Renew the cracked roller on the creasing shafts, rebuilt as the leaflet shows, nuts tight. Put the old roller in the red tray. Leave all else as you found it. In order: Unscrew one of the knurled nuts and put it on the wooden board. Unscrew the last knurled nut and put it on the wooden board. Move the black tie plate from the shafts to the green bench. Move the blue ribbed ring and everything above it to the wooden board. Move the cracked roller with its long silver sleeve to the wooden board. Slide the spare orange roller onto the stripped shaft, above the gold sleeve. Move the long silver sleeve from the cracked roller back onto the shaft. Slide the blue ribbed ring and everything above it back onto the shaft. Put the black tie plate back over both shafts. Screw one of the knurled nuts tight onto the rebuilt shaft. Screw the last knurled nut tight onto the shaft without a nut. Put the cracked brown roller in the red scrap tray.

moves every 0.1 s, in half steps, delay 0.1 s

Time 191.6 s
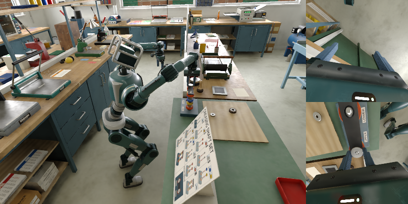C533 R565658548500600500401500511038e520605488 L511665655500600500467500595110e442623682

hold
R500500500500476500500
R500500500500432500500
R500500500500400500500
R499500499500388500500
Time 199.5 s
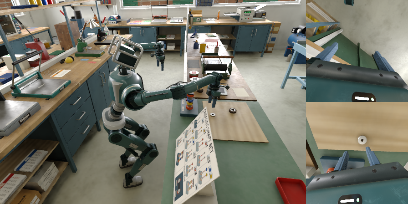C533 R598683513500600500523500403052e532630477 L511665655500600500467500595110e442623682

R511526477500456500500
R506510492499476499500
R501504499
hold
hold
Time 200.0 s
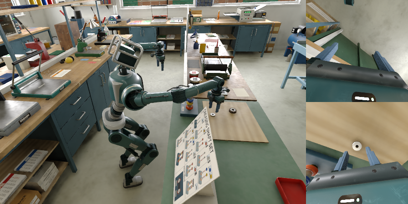C533 R600688509500600500549500413052e533634475 L511665655500600500467500595110e442623682

hold
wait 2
R500516500
R501532499
R501546499
R501550499
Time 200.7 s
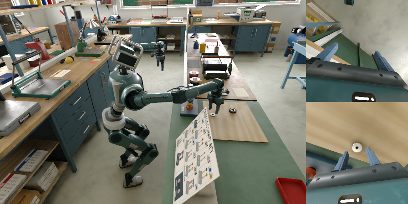C533 R600692509500600500549500413052e533635474 L511665655500600500467500595110e442623682

R500542500
R500530500
R501514501
hold
R500500500
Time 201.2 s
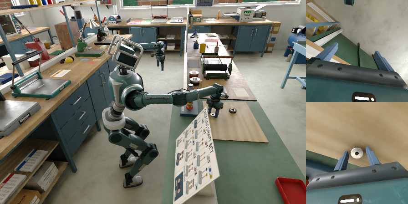C533 R600701509500600500549500413052e534639474 L511665655500600500467500595110e442623682

R500500500501500501470
hold
R500500500500500500500
hold
hold
hold
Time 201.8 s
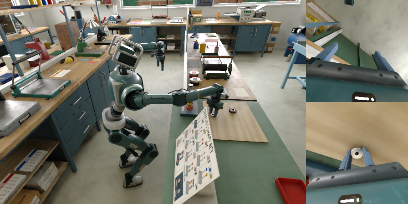C533 R600701509500600500549500413032e534639474 L511665655500600500467500595110e442623682

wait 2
R500482500
R500468500500498500500
R497462503500484500500
R494468506500464500500
R490466510500438500500
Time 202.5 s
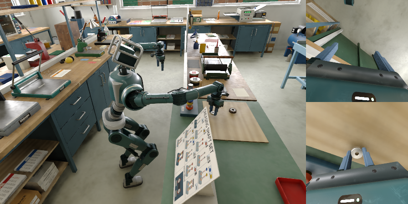C533 R600696509500600500553500415032e534637474 L511665655500600500467500595110e442623682

R484462516500418500500e494482500
R479456521500406500500
R474454525500402500500
R470452527500400500500
R469452525500400500500
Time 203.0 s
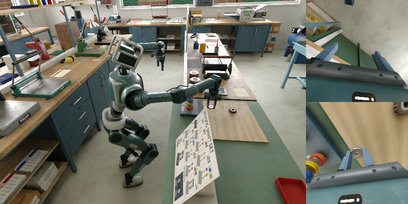C533 R596685513500600500596500472032e532633473 L511665655500600500467500595110e442623682

R465448527500400500500
R462446527500400500500e490476499
R459444527500400500500
R456440527500400500500
R452436525500400500500
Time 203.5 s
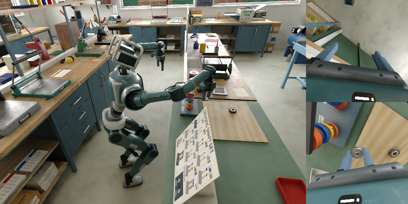C533 R586671520500600500581500559032e530629472 L511665655500600500467500595110e442623682

R448434524500402500500
R443430520500402500500e486476497
R439428513499400501500e477462497
R434426504499402501500e466450491
R434430498500410500500e466458486
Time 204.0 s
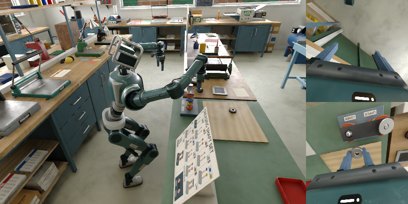C533 R572654526500600500504500600032e526622471 L511665655500600500467500595110e442623682

R448448493500430500500e477478486
R468468490500452500500
R484486493499474501500
hold
hold
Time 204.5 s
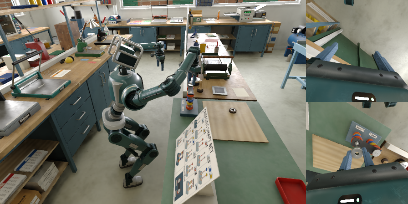C533 R561642524500600500450500586032e521617468 L511665655500600500467500595110e442623682

hold
hold
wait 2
R500516500
R500532500
R501546499
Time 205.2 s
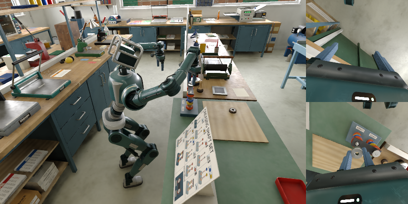C533 R561643524500600500449500586032e521617468 L511665656500600500467500595110e442623682

R500550500
R500544500
R500534500
R500524500
R500518500
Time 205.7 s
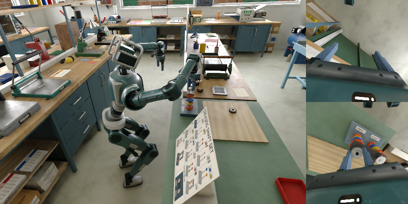C533 R561654524500600500450500586032e522622464 L511665655500600500467500595110e442623682

R500514500
R500512500e496500496
hold
R500502500
R500502500501500499500
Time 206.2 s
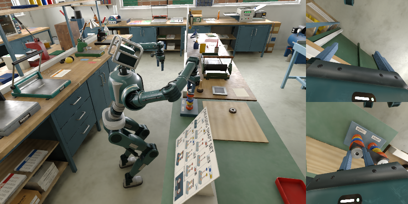C533 R561658524500600500450500586032e522623464 L511665656500600500467500595110e442623682

hold
hold
R500502500500546500500
R500502500500592500500
R500502500501614499500e490486499
R501502499501614499500
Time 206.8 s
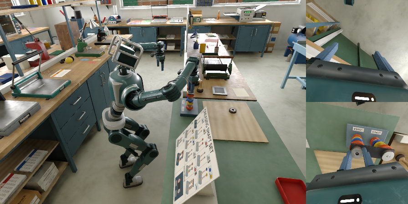C533 R561658524500600500489500599032e522623464 L511665655500600500467500595110e442623682

R501502499500614500500
R501502499500614500500e490484499
R501502499501614499500
R501502499501614499500e489482500
R501502499500614500500
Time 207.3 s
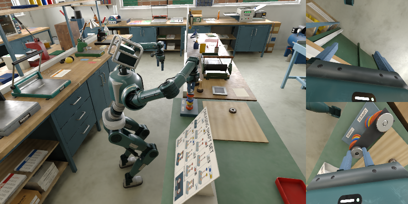C533 R561658524500600500580500560032e519619464 L511665656500600500467500595110e442623682

R501502499500614500500e487482501
R501502499501614499500
R501502499500614500500
R501502499500614500500e484480504
R501502499500614500500e490488501
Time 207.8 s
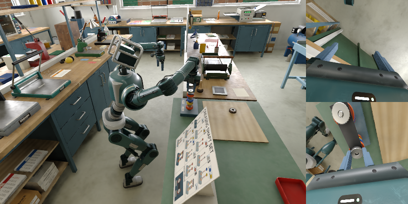C533 R561658524500600500593500462032e517614465 L511665655500600500467500595110e442623682

R499502499500614500500
R499502499500614500500e496498499
R499502499500614500500e500504497
R500502500500614500500
R500502500500614500500e501504496
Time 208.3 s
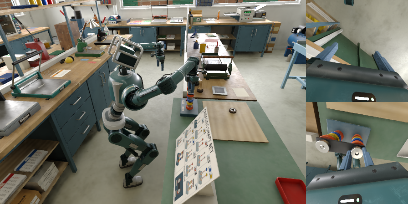C533 R561658524500600500515500401032e515612465 L511665656500600500467500595110e442623682

R500502500500614500500
R500502500500614500500e500504497
R500502500501614499500
R500502500501614499500e499500499
R500502500500614500500
